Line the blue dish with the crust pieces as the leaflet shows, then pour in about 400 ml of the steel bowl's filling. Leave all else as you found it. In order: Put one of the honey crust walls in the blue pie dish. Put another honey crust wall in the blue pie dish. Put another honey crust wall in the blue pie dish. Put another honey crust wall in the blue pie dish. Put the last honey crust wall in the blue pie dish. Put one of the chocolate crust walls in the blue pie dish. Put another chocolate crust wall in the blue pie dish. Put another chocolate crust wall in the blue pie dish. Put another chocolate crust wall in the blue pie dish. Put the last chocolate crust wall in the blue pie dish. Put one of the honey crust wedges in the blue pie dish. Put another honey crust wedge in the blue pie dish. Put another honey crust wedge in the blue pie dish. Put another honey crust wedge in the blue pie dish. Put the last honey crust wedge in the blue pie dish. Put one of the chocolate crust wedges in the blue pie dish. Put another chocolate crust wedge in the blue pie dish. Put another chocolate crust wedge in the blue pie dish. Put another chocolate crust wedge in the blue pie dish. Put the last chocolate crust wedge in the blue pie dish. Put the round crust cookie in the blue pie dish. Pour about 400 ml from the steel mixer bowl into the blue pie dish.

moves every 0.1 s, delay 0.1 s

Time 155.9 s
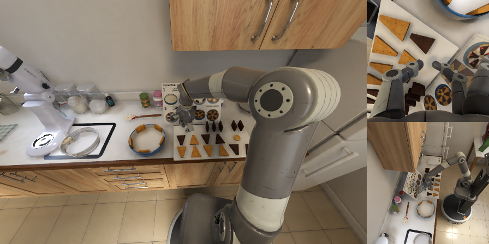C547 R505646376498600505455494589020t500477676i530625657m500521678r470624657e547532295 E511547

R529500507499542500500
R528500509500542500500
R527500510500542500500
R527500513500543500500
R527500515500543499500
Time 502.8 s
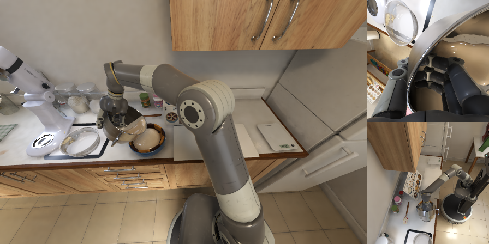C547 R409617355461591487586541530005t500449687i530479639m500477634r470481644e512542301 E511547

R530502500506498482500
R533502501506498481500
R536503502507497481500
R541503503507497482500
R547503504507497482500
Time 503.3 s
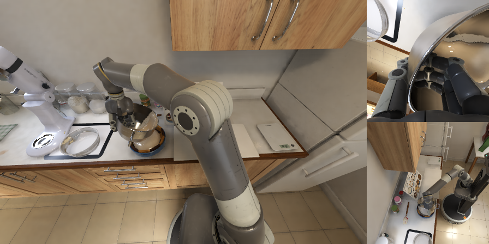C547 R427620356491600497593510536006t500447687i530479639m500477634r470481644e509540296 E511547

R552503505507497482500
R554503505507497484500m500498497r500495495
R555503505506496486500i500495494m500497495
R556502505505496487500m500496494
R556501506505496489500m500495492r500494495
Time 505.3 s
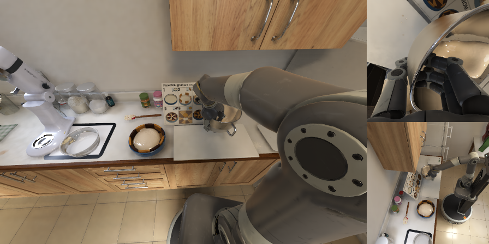C547 R547627371531591525571460558010t500443687i530477640m500477633r470479645e542523264 E511547

R552500518503496498500
R550502521503496498500
R549503523502496498500
R546503527502495498500
R545503531502495498500
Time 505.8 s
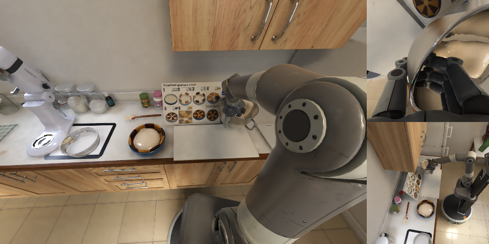C547 R575629382531591529565458563011t500443687i530477640m500477633r470479645e544525273 E511547

R543503534503496498500
R540504536503496498500
R537505538502496498500
R535505540502496499500
R534505542503496499500
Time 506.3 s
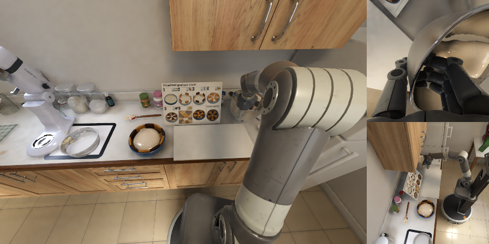C547 R599633401529590531560457568011t500443687i530477640m500477633r470479645e550532293 E511547

R533505543503497498500
R532505543503497498500
R532505542503496499500
R529504538503496499500
R526503533503497499500
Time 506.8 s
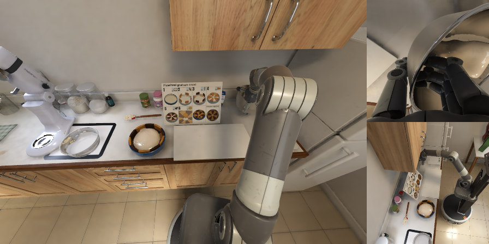C547 R618638424527590533555457572011t500443687i530477640m500477633r470479645e563547313 E511547

R519502528503498499500
R514500521503498499500
R509498514
R505497508
hold
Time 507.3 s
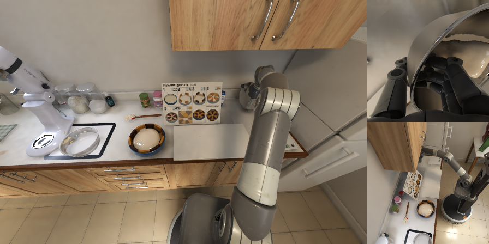C547 R629641437525590535552457574011t500443687i530477640m500477633r470479645e571561324 E511547

R499497501
hold
hold
hold
hold
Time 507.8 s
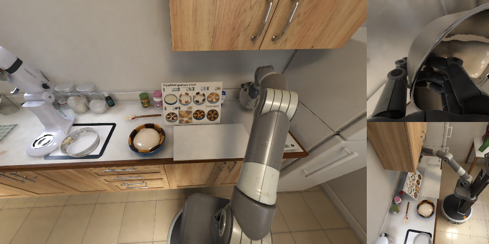C547 R630641439525590536552456573011t500442687i530477640m500477633r470479645e572562325 E511547

R499496500
R498496500502500499500
hold
hold
R500497500
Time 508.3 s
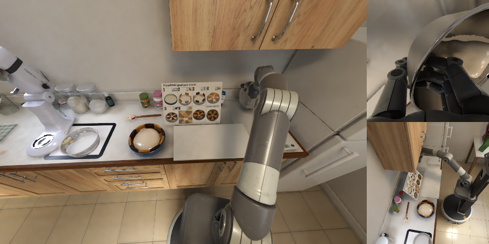C547 R629641439525590536552456573011t500442687i530477640m500477633r470479645e572562325 E511547

hold
hold
hold
hold
hold
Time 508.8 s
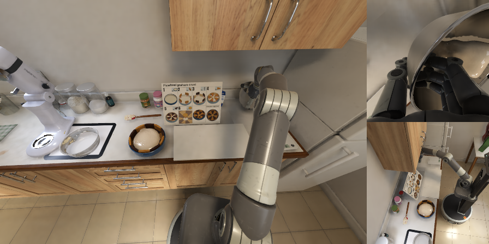C547 R629641439525590536552456573011t500443687i530477640m500477633r470479645e572562325 E511547

hold
hold
hold
hold
hold
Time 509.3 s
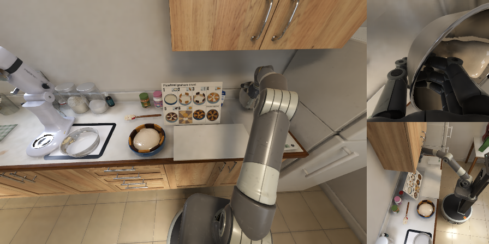C547 R629641439525590536552456573011t500443687i530477640m500477633r470479645e572562325 E511547

hold
hold
R500501499
R500506499
R500511500
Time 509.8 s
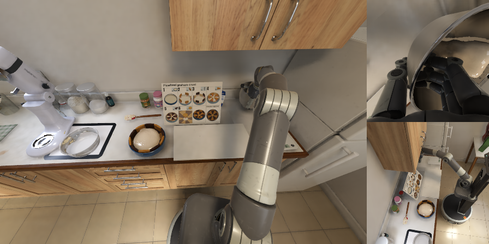C547 R629642439525590536552456573011t500443687i530477640m500477633r470479645e572562325 E511547

R500511500501500499500
R499509500500500500500
R500505500500500500500
R500503500499500501500
R500503500499500501500
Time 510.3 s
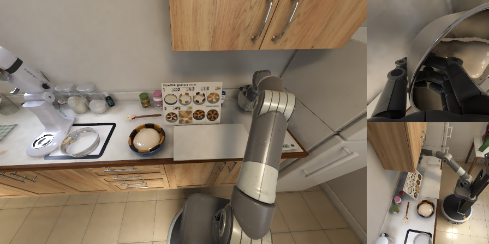C547 R629648439525591535552458574010t500443687i530477639m500476632r470479644e572565327 E511547

R501502500500499501500
R501502500500500500500
hold
hold
hold
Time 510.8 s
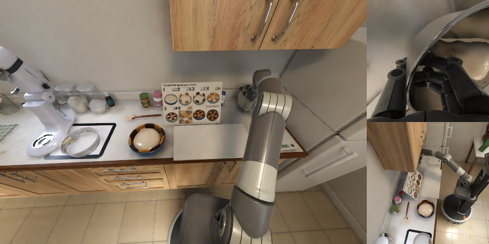C547 R629649439523592531553461575008t500445687i530476639m500476631r470479644e574567329 E511547

hold
hold
hold
hold
hold
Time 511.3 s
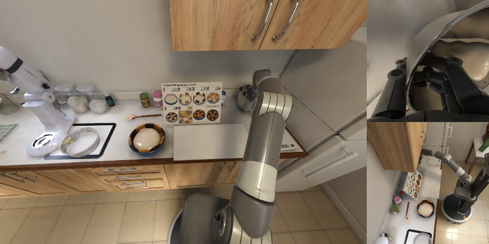C547 R629649439523592531553461575008t500445687i530476639m500476631r470479644e573567329 E511547

R502503501500500501500t500510501i500498498m500500501r500498498
R502502501t500501500i500499500m500499500r500499500
R502498502504499498500t500499500i500501501m500501501r500501501
R502493502506500496500t500501500i500503501m500502501r500502501
R503487503506500496500t500502500i500504501m500503501r500503501
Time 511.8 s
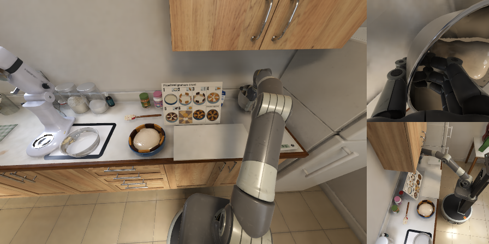C547 R629648440523592532553461575010t500442687i530476639m500476632r470479644e574567328 E511547

R503482504505500497500t500493499i500518516m500512515r500518514
R503475503505500497500t500479494i500538528m500549536r500545525
R501470501505500497500t500472491i500568534m500584540r500578528
R496465495507500495500t500470489i500582525m500578531r500576520
R491462488509500494500t500473488i500568513m500565511r500564508
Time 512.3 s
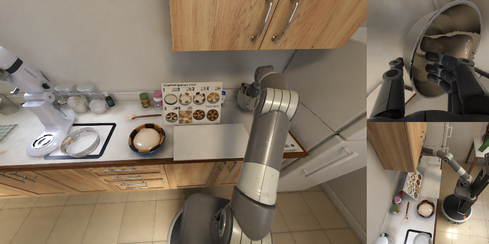C547 R631637441528587541550450571073t500423682i530514668m500520669r470523672e571561324 E511547

R485461480510500493500t500486493i500541502m500533501r500536500
R483465475510500493500t500500499r500515498
R480472471509500493500t500506503i500512497m500510497r500507498
R478478467508500494500t500507503
R478485463506501495500
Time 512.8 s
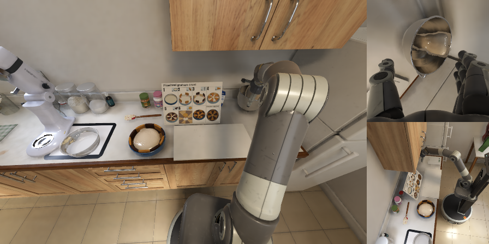C547 R623617430539573556542432560152t500404674i530584680m500584680r470587679e558539305 E511547

R479491461504501497500m500503499
R481495461502500498500r500501500
R483498462m500501500
R487500470
R491501479
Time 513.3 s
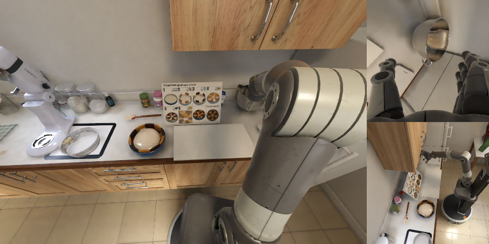C547 R612612409543565562538424553152t500407676i530590678m500591678r470591678e546527283 E511547

R495501488
R498500493
R499501497
hold
hold
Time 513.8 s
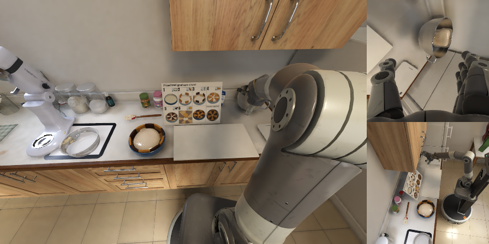C547 R609612402543566562538425554152t500407676i530590678m500591678r470591678e545525277 E511547

hold
hold
hold
hold
R501501500
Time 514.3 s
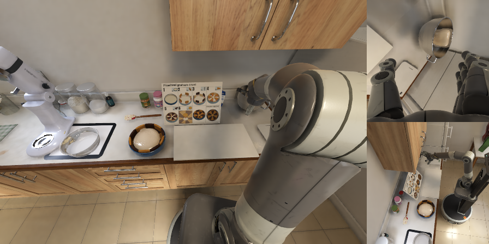C547 R609612402543566561538425554152t500407676i530590678m500591678r470591678e545526277 E511547

hold
hold
hold
hold
hold
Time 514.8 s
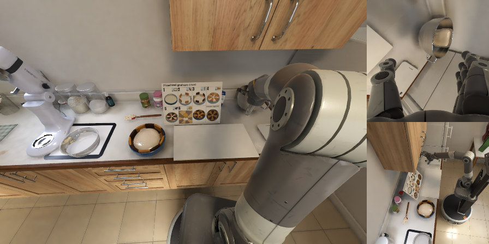C547 R609612402543566561538425554152t500407676i530590678m500591678r470591678e545526277 E511547

hold
hold
hold
hold
hold
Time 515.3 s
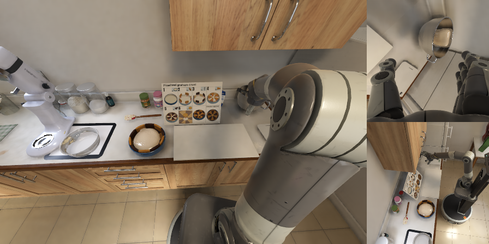C547 R609612402543566561538425554152t500407676i530590678m500591678r470591678e545526277 E511547

hold
hold
hold
hold
hold
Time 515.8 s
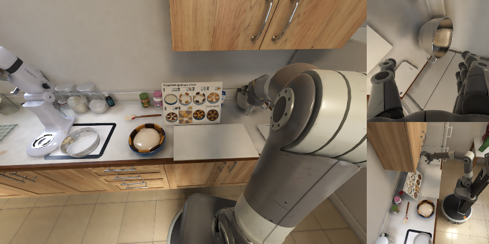C547 R609612402543566561538425554152t500407676i530590678m500591678r470591678e545526277 E511547

hold
hold
hold
hold
hold
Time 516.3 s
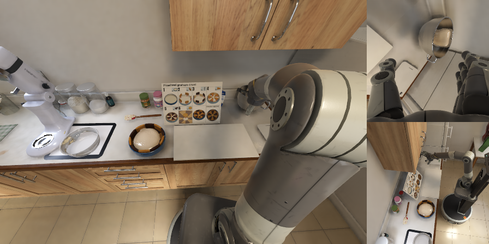C547 R609612402543566561538425554152t500407676i530590678m500591678r470591678e545526277 E511547

done
